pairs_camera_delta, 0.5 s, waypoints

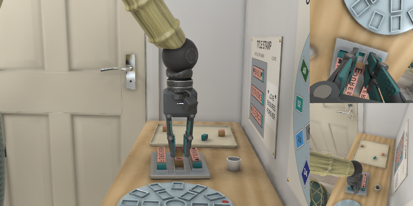R 62 112 882, 1 98 18, -100 1 1, 21. Camera 1150, -1 -98 -18

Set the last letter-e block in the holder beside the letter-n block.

position x=+2 y=+29 z=+5 rotation rx=+0.5 ry=-0.5 rz=+0.0 grip=-2
